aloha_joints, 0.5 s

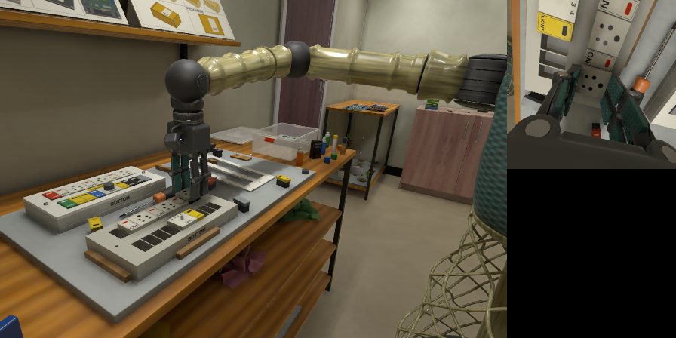R joints 96 47 79 94 94 84 3, 805 -259 859, -1 -1 -100, 69 -73 0, 41. Torso joints 567. Base. Camera 841 389 1138, -26 -91 -34, -97 25 5
[1.670, 0.818, 1.383, 1.636, 1.633, 1.461, 0.052, 0.37, 0.567, 0.000, 0.000, 0.000]

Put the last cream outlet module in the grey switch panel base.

[1.656, 0.818, 1.373, 1.634, 1.622, 1.440, 0.052, 0.28, 0.567, 0.000, 0.000, 0.000]
